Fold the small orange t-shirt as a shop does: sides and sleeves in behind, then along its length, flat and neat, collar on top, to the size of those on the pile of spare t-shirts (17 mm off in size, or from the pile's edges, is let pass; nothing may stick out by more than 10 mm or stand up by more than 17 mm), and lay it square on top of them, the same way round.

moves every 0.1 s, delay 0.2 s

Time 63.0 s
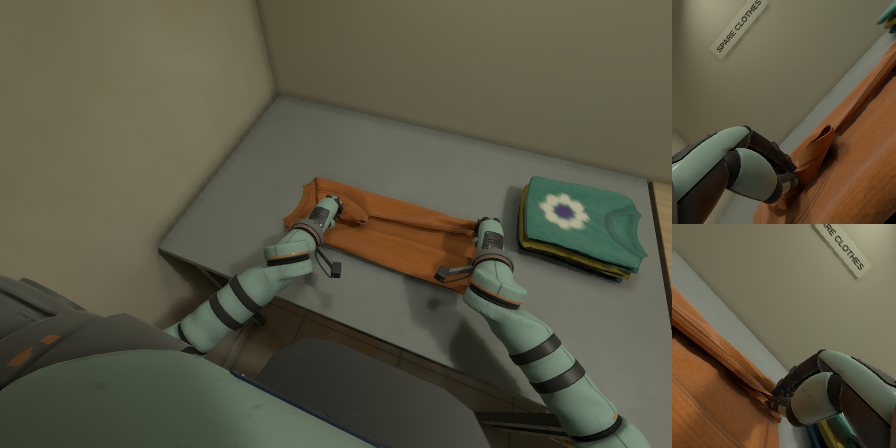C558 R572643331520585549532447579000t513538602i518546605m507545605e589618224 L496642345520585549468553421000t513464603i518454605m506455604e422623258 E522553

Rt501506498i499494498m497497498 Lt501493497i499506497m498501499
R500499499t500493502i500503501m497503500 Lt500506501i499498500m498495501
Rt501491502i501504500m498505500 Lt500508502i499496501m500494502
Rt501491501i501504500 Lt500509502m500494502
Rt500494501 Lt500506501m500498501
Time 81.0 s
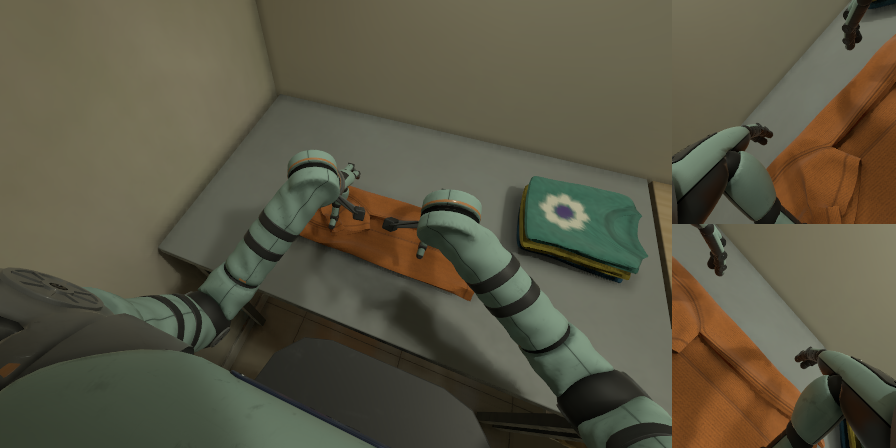C558 R542634329500600500538500593081t513469589i518610590m504611591e579611252 L501634346499600500463499407080t513531589i518390590m503389591e442622281 E522553

R499511500 L502510498501500499500
R499510500 L503509499
R499509500501499500500 L503509499
R499508500 L502508498
R499508499 L501508498
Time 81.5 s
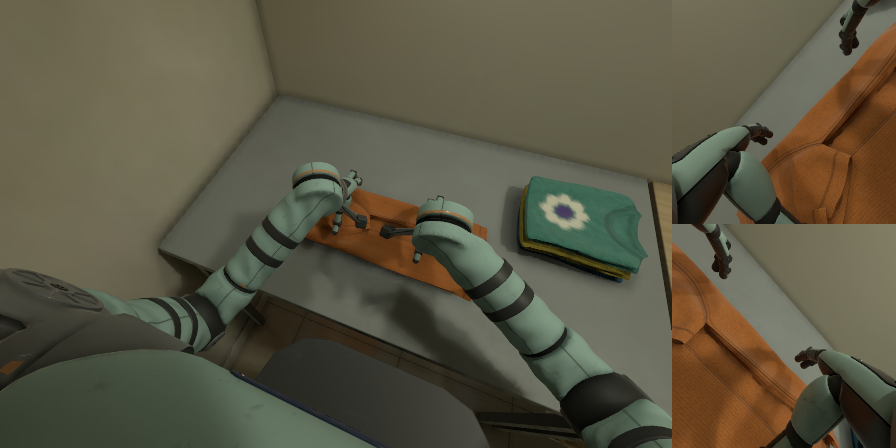C558 R541640329500600501537499593081t513469589i518610590m504611591e580612250 L502640346500600500463500407080t513531589i518390590m503389591e440623280 E522553

R500507499 L501507499501501500500
R500506499501500500500 L501506499
R500506499 L500506499
R500506499 L500505499
R500505499 L500505499
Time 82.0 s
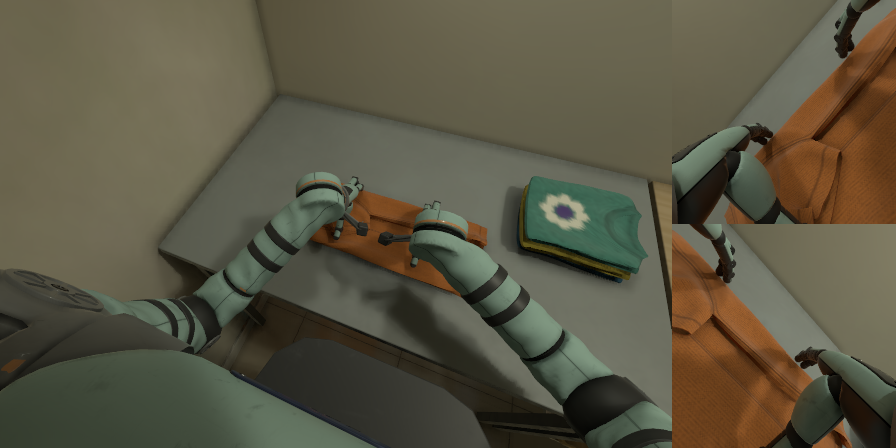C558 R541645329500600502537498593081t513469589i518610590m504611591e580612250 L502645345500600501462501407080t513531589i518390590m503389591e438623279 E522553

R500504499 L500505499
R500503499 L500503499
R500502499 L500501499
R501500499e503497502 L499500499
R502499498 L498500500
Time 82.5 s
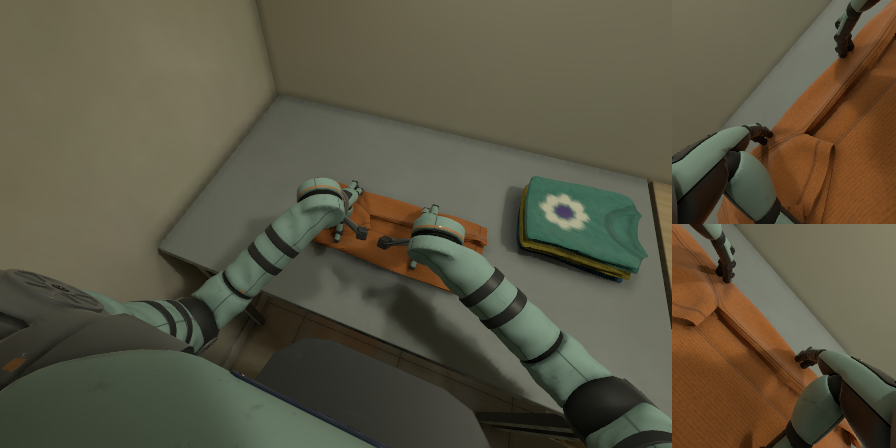C558 R541648329500600502537498593081t513469589i518610590m504611591e580612249 L502648345500600501462501407080t513531589i518390590m503389591e438623278 E522553

R504499497 L496499501
R506499496 L493499502
R509498495 L491498503
R511498494 L489498503
R513499494 L487499504
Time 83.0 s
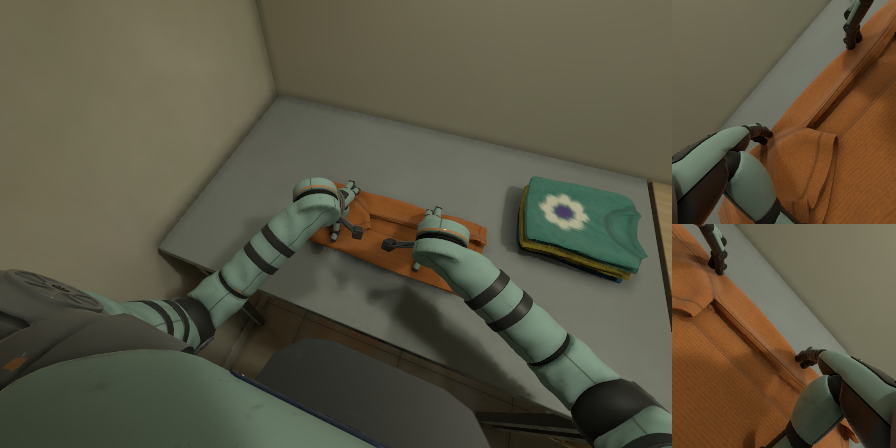C558 R544648328500600502537498593081t513469589i518610590m504611591e583612248 L500648347500600501462501407080t513531589i518390590m503389591e435622279 E522553

R515499494 L486499505
R515498493 L485498505
R515499492 L485498506
R515499492e514497492 L485499506
R516499492e514496493 L484499505
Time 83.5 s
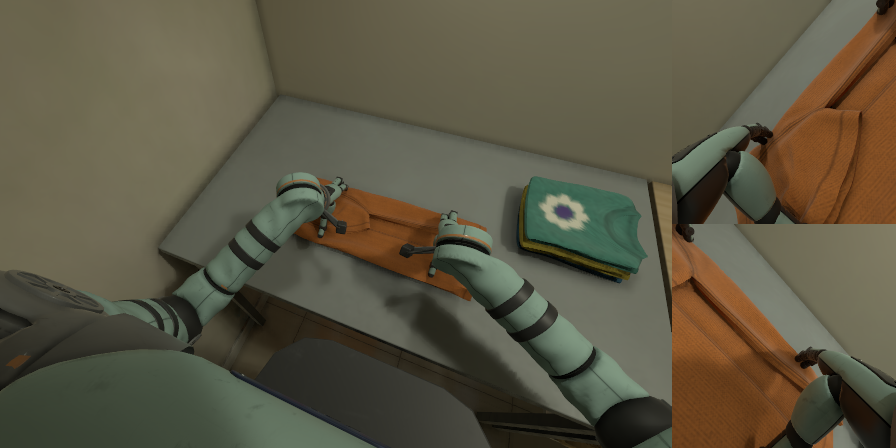C558 R552648325500600502537498593081t513469589i518610590m504611591e589612243 L492648350500600501462501407080t513531589i518390590m503389591e430621279 E522553

R516498493 L484498505
R515499493 L486498505
R513499493 L487499505
R512499494 L488499504
R509499495 L490498503
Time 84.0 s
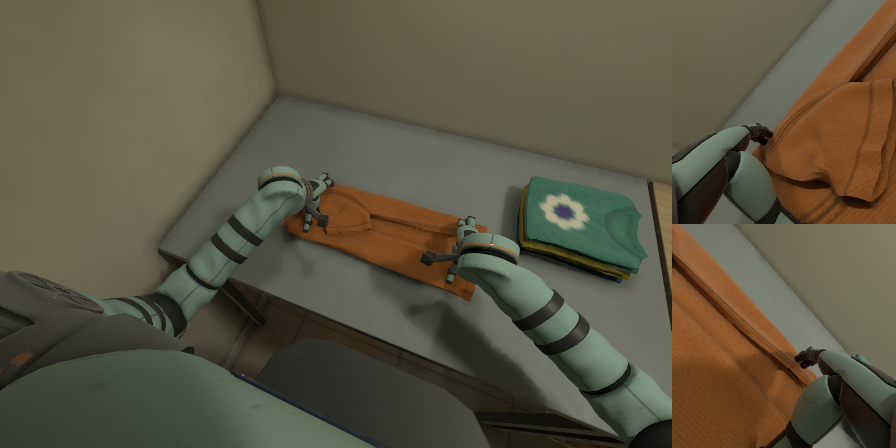C558 R560648321500600502537498593081t513469589i518610590m504611591e596610238 L484648353500600501462501407080t513531589i518390590m503389591e424620280 E522553

R507499496 L492498502
R505498497 L495499501
hold
R501499499
hold
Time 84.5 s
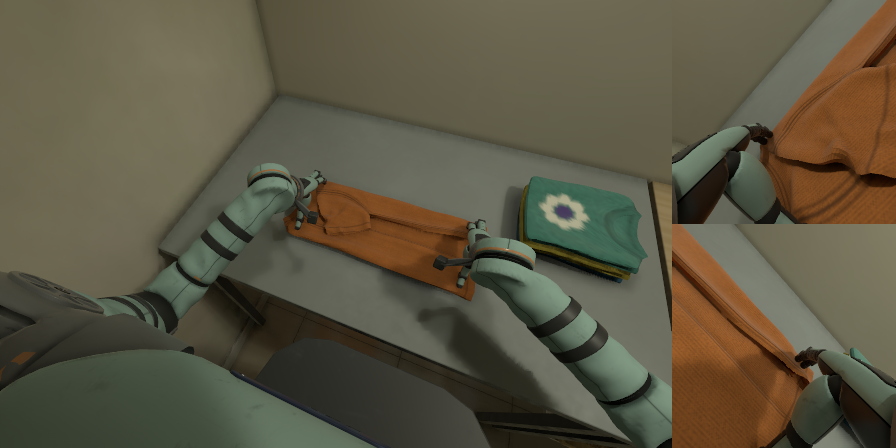C558 R564648320500600502537498593081t513469589i518610590m504611591e598610236 L480648355500600501462501407080t513531589i518390590m503389591e421619280 E522553

hold
R500497499 L500497499
R501494499 L499494499
R501491499 L498490500
R502488498 L498487500
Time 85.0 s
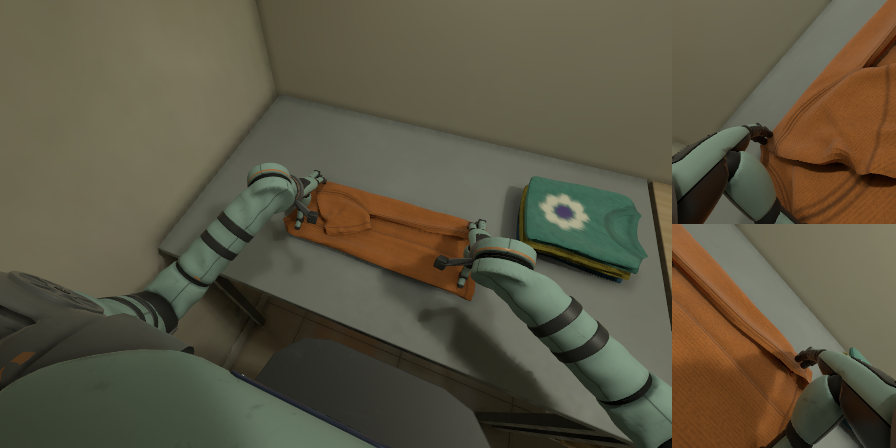C558 R564647320500600502537498593081t513469589i518610590m504611591e598610236 L480647354500600501462501407080t513531589i518390590m503389591e421619280 E522553

R502485497499498499500 L500484499500501500500e497496507
R503482497499495499500 L502481500500503500500
R503481496500493500500e514489501 L504481500500504500500
R503482495500492501500 L507482500499505500500
R503484494499493501500 L509484500499504500500
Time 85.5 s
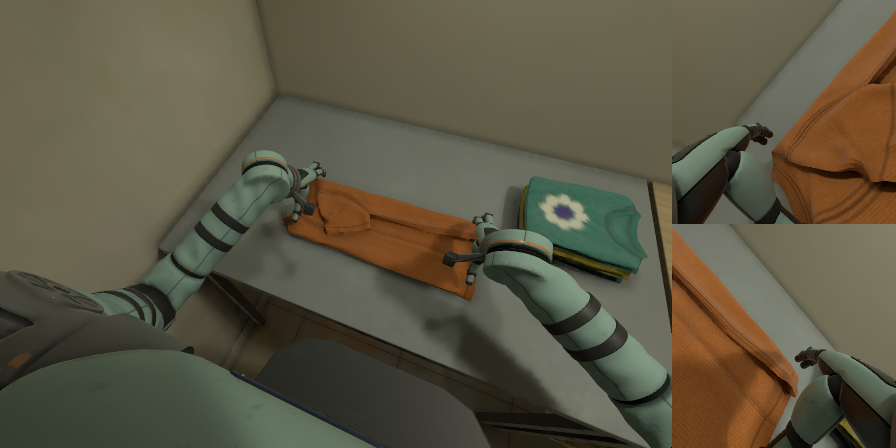C558 R565639318501600501531499595081t513469589i518610590m504611591e602607236 L481639355500600501459501409080t513531589i518390590m503389591e421617283 E522553

R503487494499494500500 L508487499500503500500
R502490495500496500500 L507490499500503500500
R501492497500498500500 L505492499
R500495498500499500500 L503495499
hold
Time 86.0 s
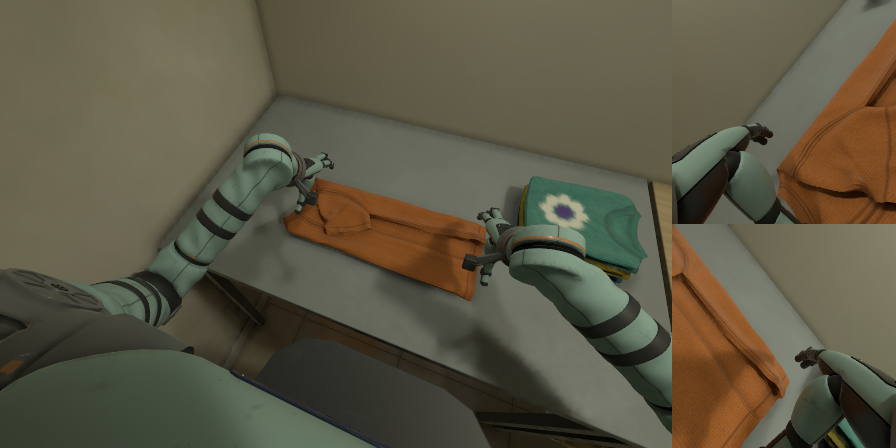C558 R567633316500600500522499598081t513469589i518610590m504611591e606603235 L484633355500600500454500411080t513531589i518390590m503389591e422616288 E522553

hold
hold
Lt500499501i500501501
Lt500495505i500506506m500504503
Lt501489510i500514511m500510508
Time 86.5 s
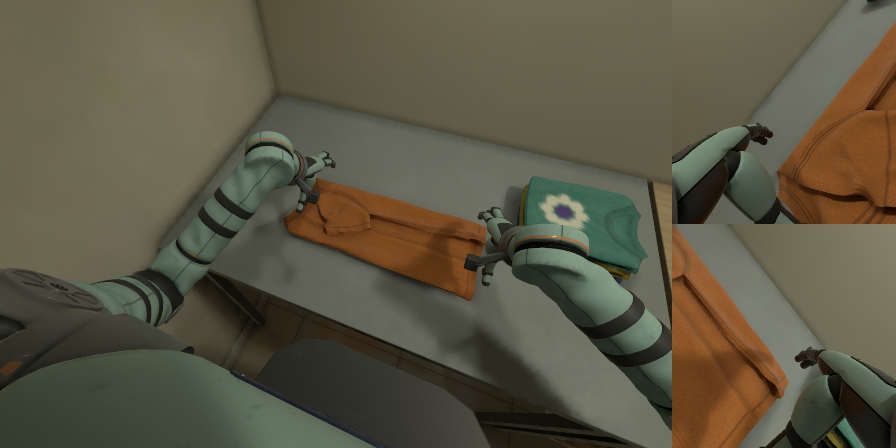C558 R567633316500600500521500598081t513469589i518610590m504611591e607603235 L485633355500600500454500411080t513531589i518390590m503389591e423616288 E522553

Lt502484512i500516511m500513511
Lt501484510i500516509m500514510
Lm500513507
Lt499494503m500509504
hold
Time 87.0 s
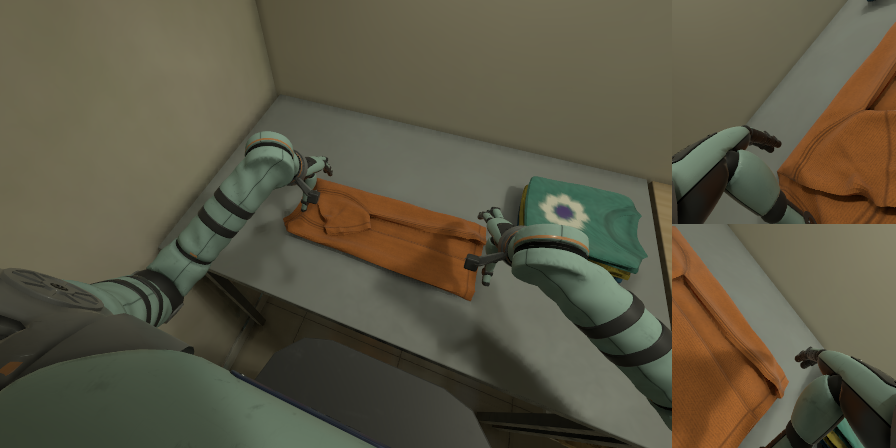C558 R566633316500600500521500598081t513469589i518610590m504611591e607603235 L485633355500600500454500411080t514513602i517408603m503405603e423616288 E522553

hold
Rt500501501i500499501m500499500
Rt500505505i500494506m500496503
Rt500511509i500487510m500490508
Rt501516512i500485511m500487511
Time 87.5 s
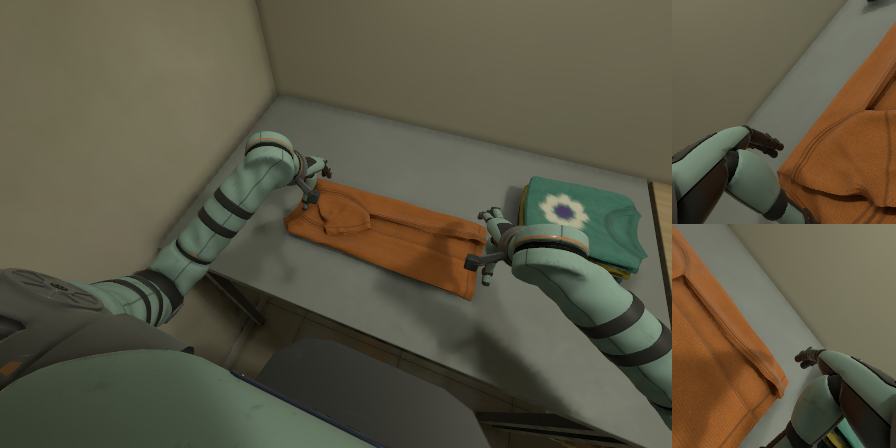C558 R566633316500600500521500598081t513470590i518609591m504610592e607603235 L485633355500600500454500411080t513511603i517410604m503410605e423616288 E522553

Rt501516510i500484509m500486510
Rm500487507
Rt499506503
hold
hold
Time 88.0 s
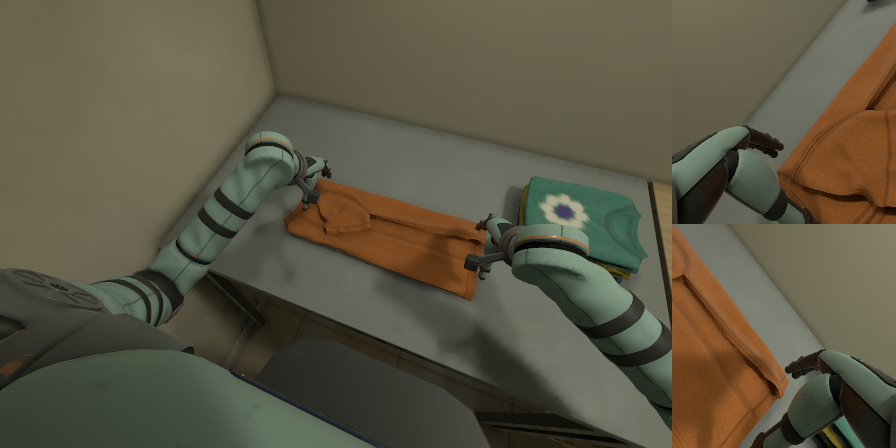C558 R567633316500600500521500598081t514488603i518590604m504592604e607603235 L485633355500600500454500411080t513511603i517410604m503410605e423616288 E522553

hold
hold
hold
hold
hold
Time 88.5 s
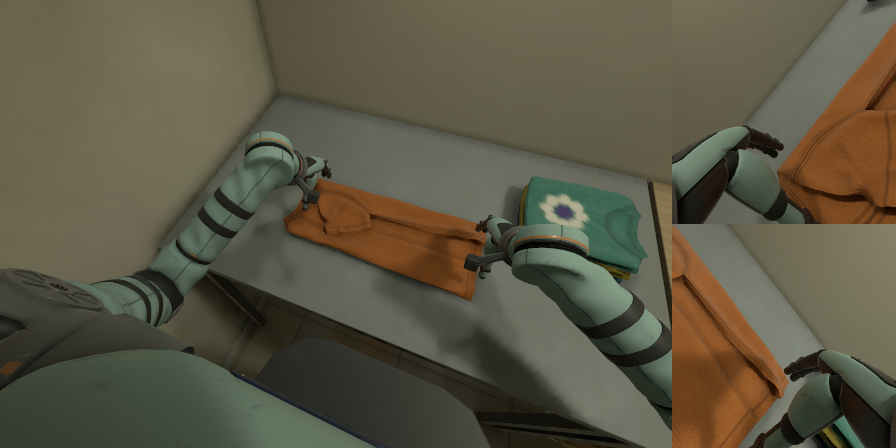C558 R567633316500600500521500598081t513489603i518589604m504590605e607603235 L485633355500600500454500411080t513511603i517410604m503410605e423616288 E522553

hold
R500498498500498500500t500501500m500499500 L503497499500502500500t499499500i500501500m500501500
R500497497500496500500t500502501i500498501m500497500 L508495498500504500500t499498501i500503501m500503500
R501496496500494500500 L513493497500506500500
R501496495500492500500t500503501i500496501m500496500 L517491496500508500500t500496501i500504501
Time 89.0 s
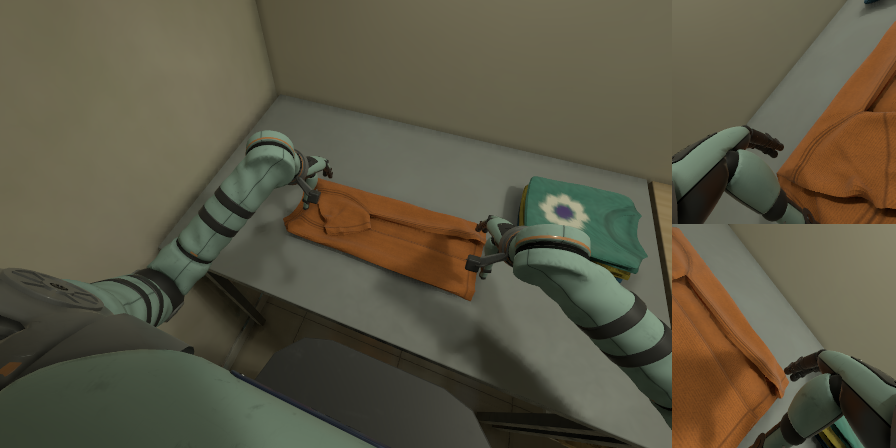C558 R567633316500600500518500598081t513490603i518589604m504589605e608602234 L487632355500600500451500413080t513510603i517412604m503411605e424615289 E522553

R501496494500490500500 L522489496500511500500t500493502i500505501
R500495494500488500500t500504501i500497501m500497501 L525489495500512500500t500485503i500510502m500504501
R500495494500487500500t500505501i500498500 L527489495500512500500t500497500i500502500m500505500
R500496494500488500500t500512502i500493502m500496501 L527489495500513499500t500493501i500506501m500504500
R500496494500488500500t500503500i500497500m499500500 L527491494500513499500t500506498i500498499m500500499
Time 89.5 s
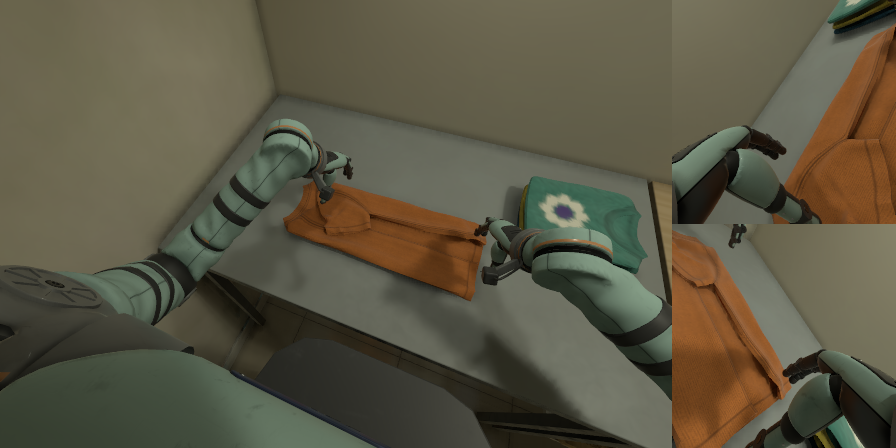C558 R567631313501600500498500600078t513494605i517585606m504585605e613598231 L499628353499600500435500424068t513499606i517420606m503416606e429613296 E522553

R500496494500488500500t500511501i500494501m500496500 L526493494500513500500t500500499i500502499m500505500
R500496494499488501500t499497499i500502499m500499500 L526495493500513500500
R499497494499488501500t499500499i500499499m500496500 L526496493500512499500t500498499i500503499m500505500
R499498494500488500500m500496500 L527498493500511499500t500497500i500503500m500501500
R498498495500488500500t500502499i500498499 L528498493500511499500t500487501i500510501m500505500
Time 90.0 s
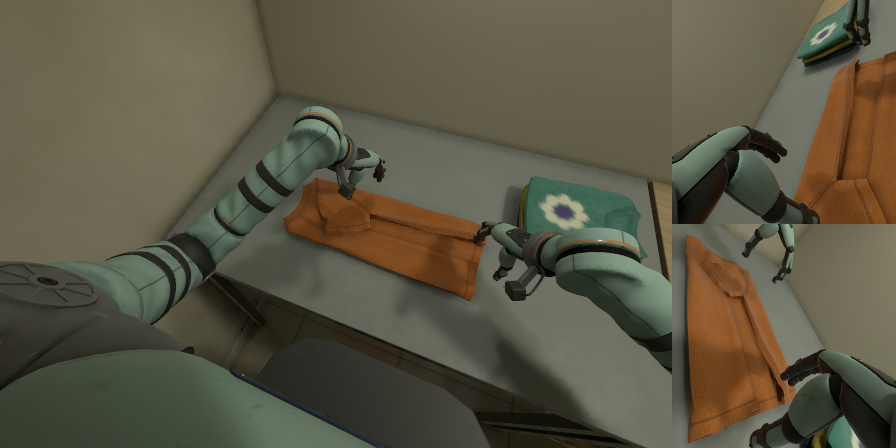C558 R567630310500600500476500597067t513501605i517580606m504581606e617593229 L514625350500600500418500443065t513500605i517422605m503422605e437610303 E522553

R498498495500487500500i500497500m500496500 L527498493500511500500t500498500i500502500m500502500e521497506
R498498495500487500500t501509500i500494500 L527499492500511500500t500495500i500504500m500502500
R498498496500488500500t500502500i500498500 L527499492500512499500t501486498i500510499m500506499
R497499496500488500500t500505500i500497500m500498499 L527498492500512499500t500499499i500502500m500505500
R497499496500488500500t500515499i500491500m500494499 L527499492500511500500t500495500i500505500
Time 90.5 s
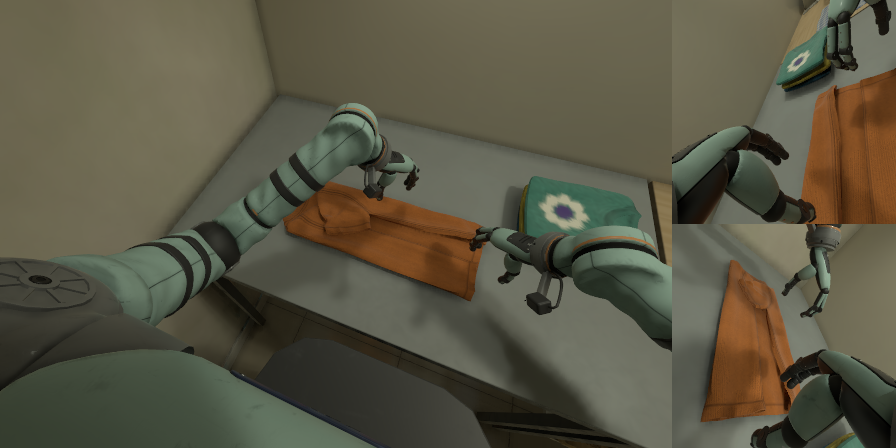C558 R566630308500600500453500588056t513506604i517574605m504576606e620589228 L529625346500600500408500462050t513491605i517430605m503425605e448608306 E522553

R498499496499488500500t500501500i500497500m500496500 L527499492501511500500t499505500i500497500m500503500
R497499496499488501500t500504500i500496500m500497500 L527499492501511499500m500502500
R497500496500488500500t500495500i500501500m500498500 L527499492500511499500t500501500i501500500m500502500
R497500496500488500500 L526499491500511500500t500497500i500503500m500500501
R497500496500488500500t500499500i500499500m500498500 L525499491500511500500t501489499i500507500m500502500
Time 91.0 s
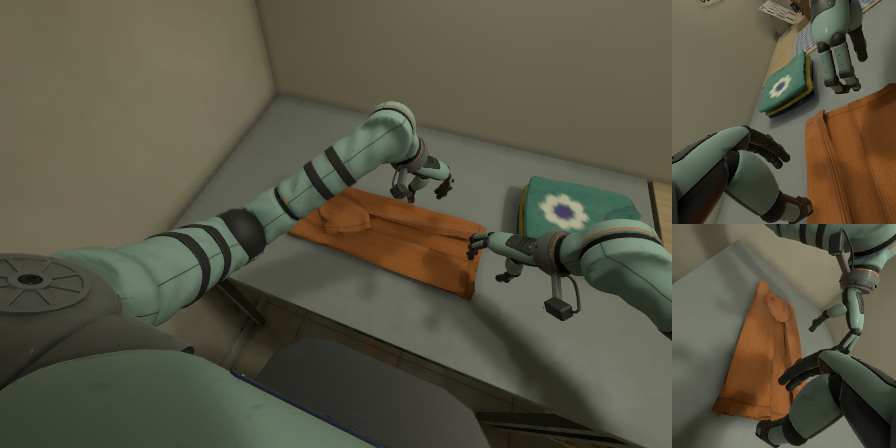C558 R565630306500600500434500575046t513512604i517570605m504571605e621586229 L545625342500600500402500482046t513490604i517432605m504431605e459604310 E522553

R497500496500487500500t500503500i500498500m500499500 L525500492500511499500t500499500i500501500m500501500e518485509
R497500496500487500500t500510500i500494500m500498500 L525500492500511499500t501489498i500507499m500506499e516481512
R497501496500488500500t500501500i500499500m500499500 L525502492500509499500t500502500i500499500m500502500e517480511
R497501496500488500500t500510499i500493499m500495500 L525506492500508499500t500498500i500502500e520483505
R496501497500488500500t500498500i500499500m500498500 L524510492500507500500t500491498i500507499m500503499
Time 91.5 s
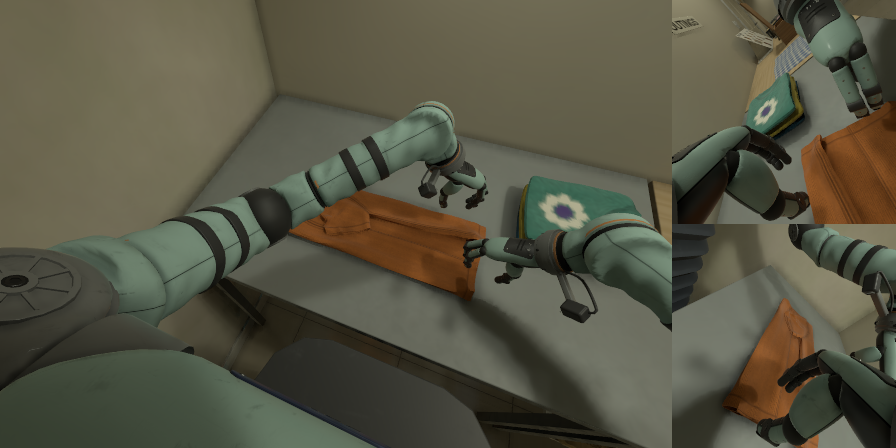C558 R564631304500600500418500557039t513516604i517566605m504569605e622585230 L560627338500600500400500503032t513481604i518438605m504435605e470595314 E522553

R496503497500488500500t500503500i500497500 L523513492500507500500t499500500i500501500m500504500
R495508497500488500500t501511498i500492499m500496499 L520516492501507499500t500495500i500504500m500503500
R494512498500489500500t500500501i500498500m500495500 L515516494501506499500t500506502i500497501m500502501
R495513499500491500500t500504500i500496500m500497500 L509515496500504499500t500504501
R495512499500493500500t499494501i500502501 L504512497
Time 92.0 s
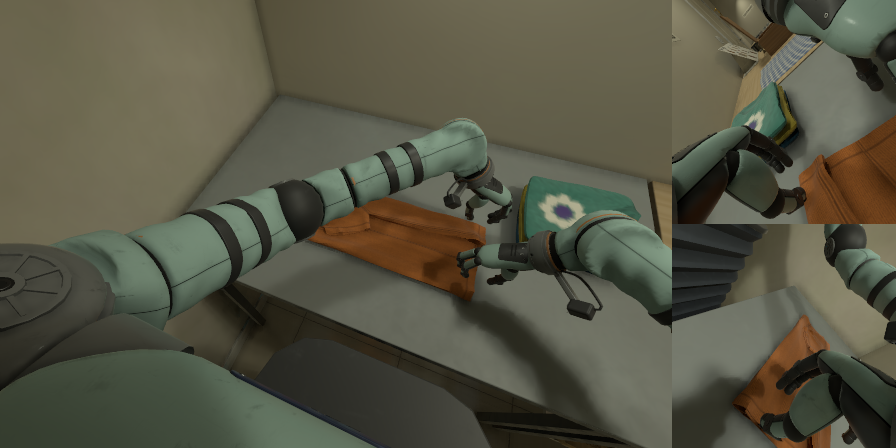C558 R562636303500600500407500537026t513523604i517559605m504564605e619587233 L572635334500600500401500516027t513479604i518441605m504438605e483591311 E522553

R495509499500495499500m500499500 L501509498
R496505499500497499500 L500506499
R498502499 L499502499501500500500
hold
R499498500500500500500 L499498499
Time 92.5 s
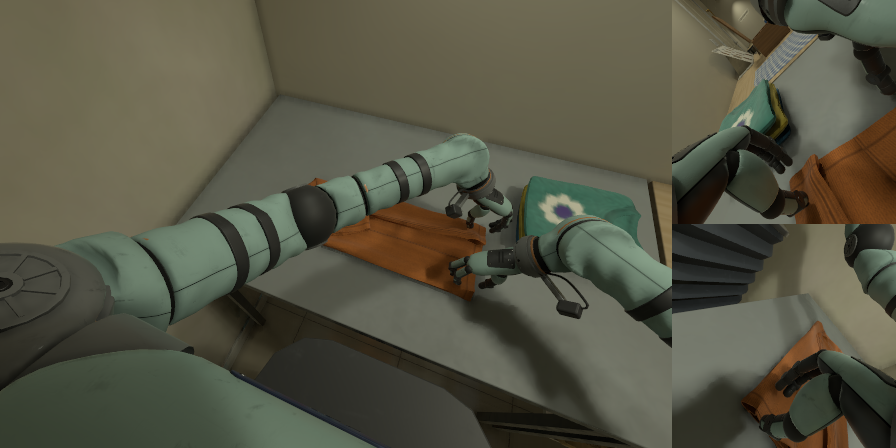C558 R560641303500600500404500529031t512517605i517561606m504562605e618589235 L573641334500600500402500518031t513483604i518439605m504439605e486591309 E522553

R499498500
hold
R499500499 L499500499
R500501499 L499501499
R500503499 L499503499
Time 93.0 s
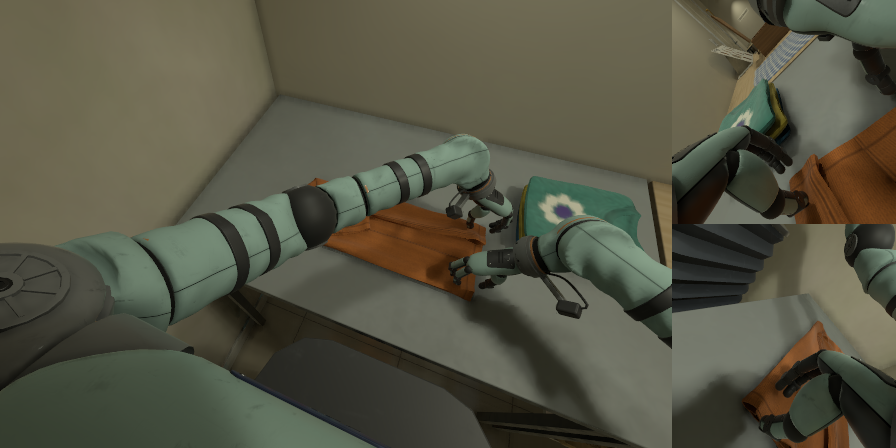C558 R560641303500600500404500529032t512517605i517561606m504562605e617589235 L574641334500600500402500518031t513483604i518439605m504439605e486591308 E522553

R499505499 L499504499
R499505500 L499504499499500500500
R500504500 L499504499
R499503499 L499503499e502496502
R499501499 L499501499e501495504
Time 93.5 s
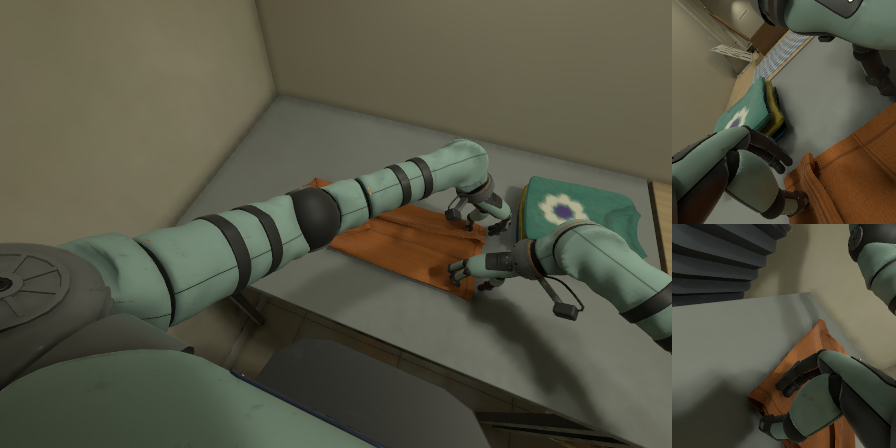C558 R561644303500600500404500529032t512517605i517561606m504562605e617591235 L574644334500600499402500518031t513483604i518439605m504439605e487590307 E522553

hold
hold
hold
hold
hold
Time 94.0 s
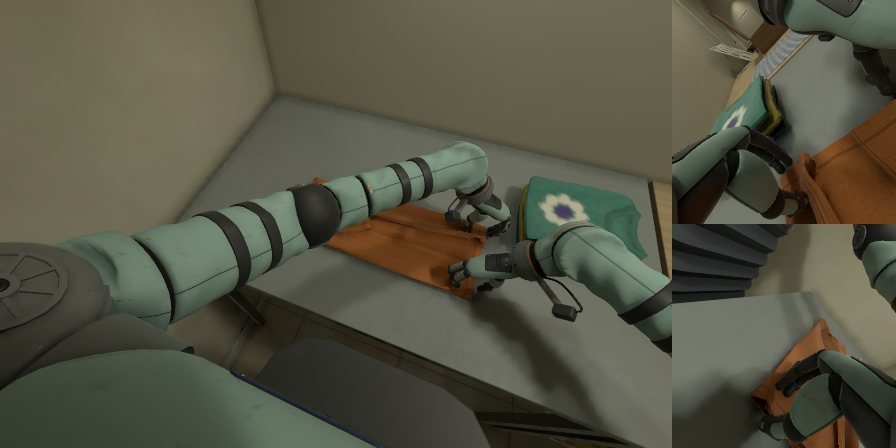C558 R561644303500600500404500529032t512517605i517561606m504562605e617591234 L574645334500600499402500518031t513483604i518439605m504439605e487589309 E522553

R498499499 L498498499
hold
L498498499
R498498500
L498498499
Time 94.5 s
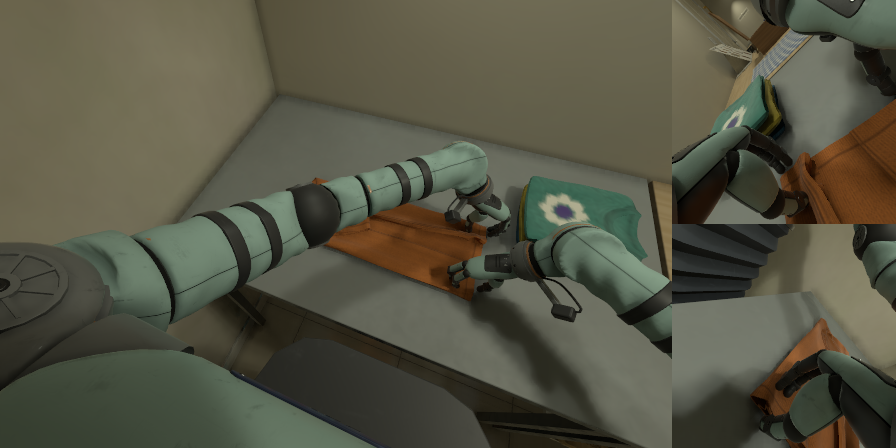C558 R561644302500600500404500529032t512517605i517561606m504562605e616591234 L574644334500600499402500518031t513483604i518439605m504439605e487589309 E522553

hold
R499499499 L498499499
R499501499 L498501499
L499502499
R499500500 L499502499
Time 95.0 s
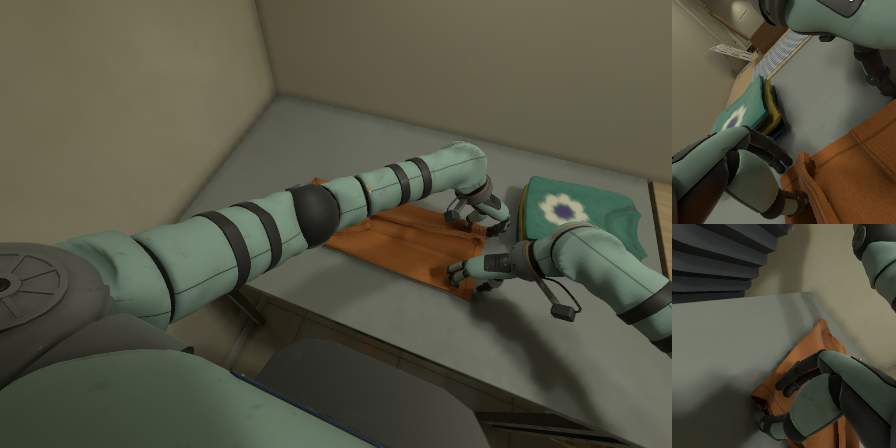C558 R560645302500600500404500529032t512517605i517561606m504562605e616591234 L574645334500600499402500518031t513483604i518439605m504439605e487590309 E522553

R499501500 L498501499
Ri501501500 L498501500
R499501499 L499502500
Ri501502500
L498501499
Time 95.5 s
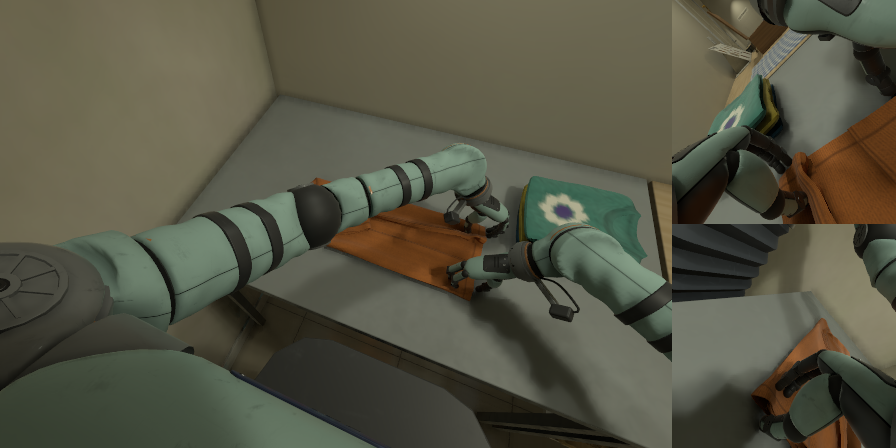C558 R561645303500600500404500529031t512517605i518560605m504561605e616592235 L574646334500600500402500518032t513483604i518439605m504439605e488589308 E522553

R500501500i500502500m499500501
hold
Ri500502500
hold
hold
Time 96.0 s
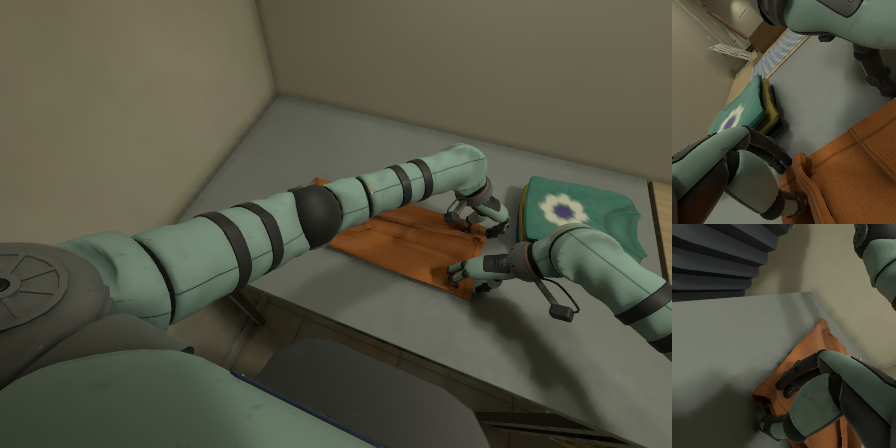C558 R561645303500600500404500529031t512517605i518561605m503561605e616592235 L574646334500600500402500518032t512483604i518439605m504439605e488589309 E522553

Rt500503499i500501500m500499500 Lt501497500i500502500m500501500
Rt501509498i500496499m500497499 Lt501488498i500508498m500504499
Rt500502500i500500501m500499500 Lt502480495i500513497m500507498
R500500500t501508499i500496500m500497500 L499501500t502479494i500513496m500507497
Rt501514496i500491498m500495499 L499501500t501489497i500507499m500505499
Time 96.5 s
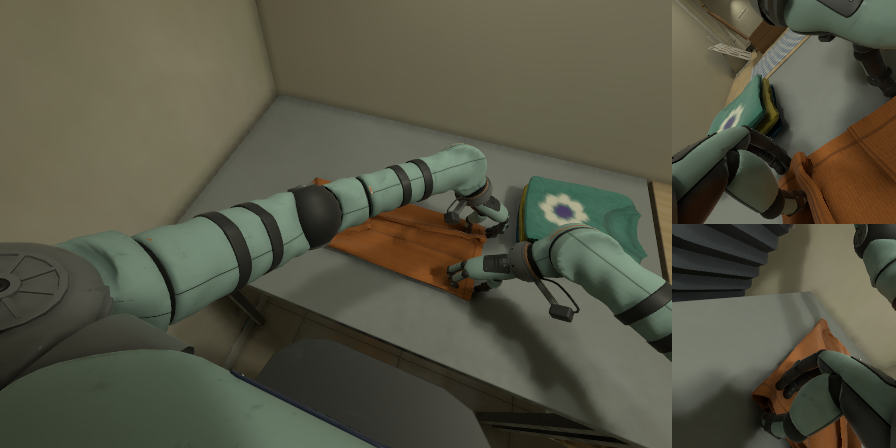C558 R561645303500600500404500529024t513522604i518559604m503559604e616592235 L574646334500600500402500518019t513475603i518446604m504442605e488590308 E522553

Rt501516496i500490498m500494499 Lt500499501i500501501
R499501499t500508498i500494499m500496499 L499500499t500504502i500498501m500500501
R499500499t500499501i500499501 Lt500504502i500499501m500500501
Rt499495502i500501501m500500501 Lt500505502i500499501
Rt499495502i500502501 Lt500506502i500499501
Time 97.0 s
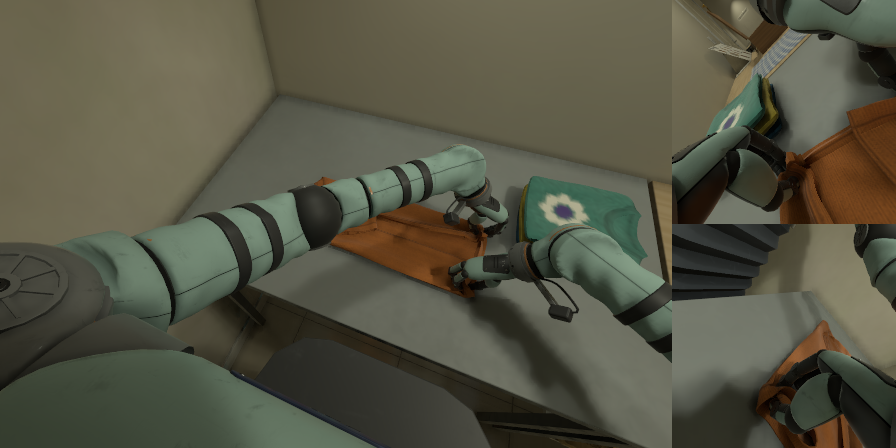C558 R560646303500600500404500529006t514534601i518551604m503553603e616592235 L574646334500600500402500518007t513467601i518449604m504446604e488590308 E522553

R500501499t500496501
Rt500495501i500504501m500502501 Lt499508502i500497500m500499500
Rt500493501i500505501m500503501 Lt499510503i500494501m500497501
Rt500493501i500506501m500504501 Lt499510503m500496501
R499500500m500504501 L498502500t499511503i500495501
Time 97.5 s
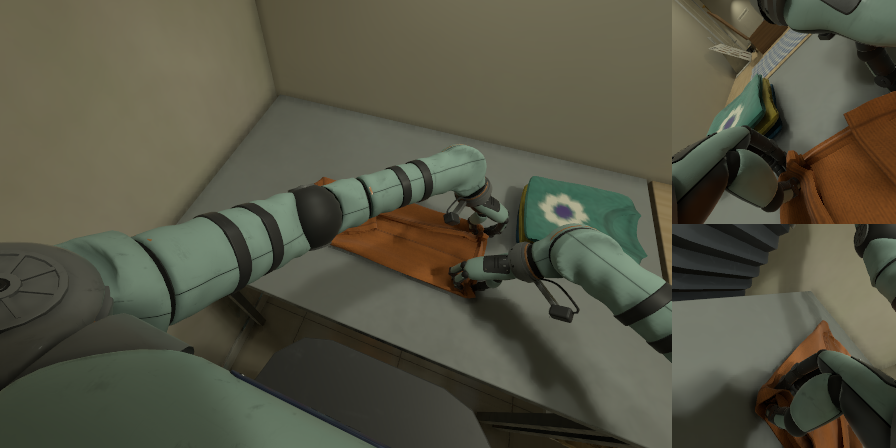C558 R561646303500600500404500529014t513527603i517552604m503554604e616592235 L574646334500600499402500518011t513470602i518447605m504445605e488590308 E522553

R499501500i500506501m500504501 Lt500511502i500496500
Ri501505501m500504501 L497501500t500512502
Ri501505501 Lt500513502
Rt500501500i500503501m500501501 Lt500502501i500502500m500501500
R499500500t501510498i500496500m500498500 Lt501492499i500507499m500503499
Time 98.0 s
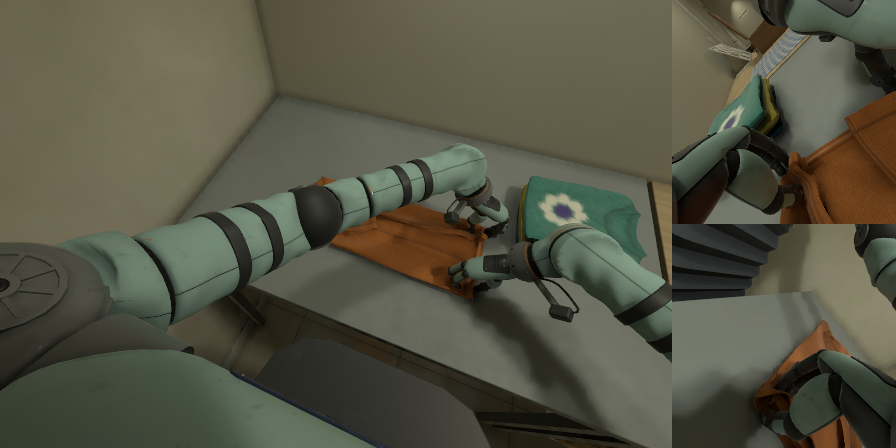C558 R561646303500600500404500529022t513522604i518556605m503557605e616592235 L574646334500600500402500518022t513477604i518441605m504442605e488589309 E522553

Rt500500501i500501501m500501501 L498501500t501483495i499512497m500506498
R499501500t501511498i500495499m500497500 L498501500t499500500i500501500m500501500
Rt499497501i500500501m500500501 Lt501492497i500505498m500504499
R500501499t500506499i500496500m500498500 Lt502485494i500511496m500506498
Rt501516494i499489496m500494498 Lt502481491i499515494m500508497
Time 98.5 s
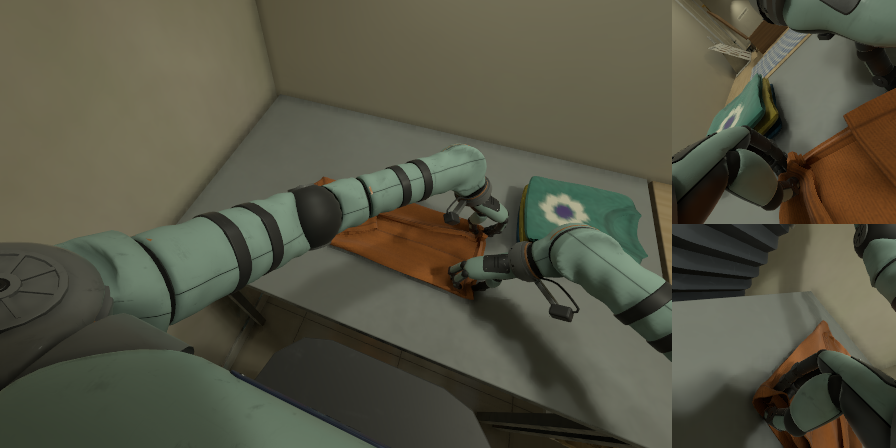C558 R560645303500600500404500529012t514529603i518553604m503555605e616592235 L574646334500600499402500518008t513468602i517448604m504446604e488590308 E522553

Rt502524490i499484494m500491497 L499501499t502485494i499511496
Rt502516493i500489496m500494498 Lt501490496i499509497m500502500
Rt501507498i500495499m500499500 Lt501495499i500506499m500500501
Rt500503499i500497499m500501501 L499501500t501498500i501504499m500499501
Rt500501500i500498500 Lt500500501i501503500m500499501
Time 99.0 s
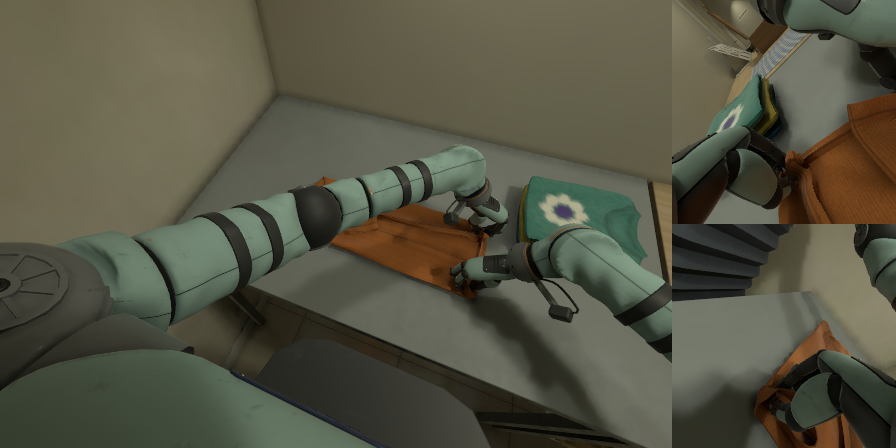C558 R561646303500600500404500529001t514535602i518549604m503549603e616592235 L574646334500600500402500518001t513465601i517450604m503452603e488590308 E522553

R500501500t500501500 Lt500500501
Rt500498501i500500501m500501501 Lt500501501i500502500m500499501
Rt499495501i500503501m500503501 Lt500495499i499506498m500502500
Rt500505499i500498499m500499500 Lt501488495i499512496m500505499
Rt501514495i500492497m500496499 Lt501487494m500505498
